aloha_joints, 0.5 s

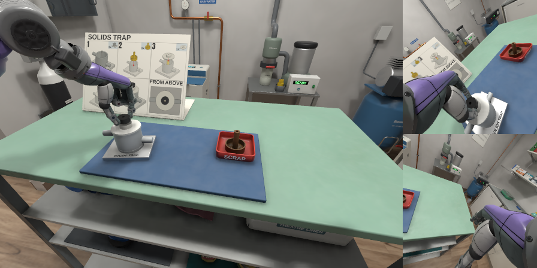R joints 162 49 -77 131 -81 115 -76, 388 -161 217, 0 0 -100, 91 -42 0, 96, tips 15 -12 123, 21 106 124, 4 106 125, -13 107 122. L joints 22 100 28 113 92 -65 21, 493 361 113, 0 0 -100, -99 15 0, 13, tips 15 -27 124, 15 -67 126, 6 -44 67, -10 -41 59. Torso joints 286. Head 22 34. Camera 204 34 326, 77 31 -56, 38 -93 0
[0.390, 1.743, 0.491, 1.973, 1.610, -1.138, 0.369, 0.13, 0.015, -0.027, 0.124, 0.015, -0.067, 0.126, 0.006, -0.044, 0.067, -0.010, -0.041, 0.059, 2.819, 0.851, -1.343, 2.293, -1.416, 1.999, -1.334, 1.00, 0.015, -0.012, 0.123, 0.021, 0.106, 0.124, 0.004, 0.106, 0.125, -0.013, 0.107, 0.122, 0.286, 0.385, 0.595]

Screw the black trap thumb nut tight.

[0.070, 1.902, 0.635, 1.549, 2.373, -1.255, -0.978, 0.00, 0.015, -0.033, 0.123, 0.016, -0.061, 0.124, 0.006, -0.044, 0.064, -0.010, -0.042, 0.057, 2.820, 0.850, -1.343, 2.294, -1.416, 2.000, -1.333, 1.00, 0.015, -0.012, 0.123, 0.021, 0.106, 0.124, 0.004, 0.106, 0.125, -0.013, 0.107, 0.122, 0.286, 0.386, 0.595]
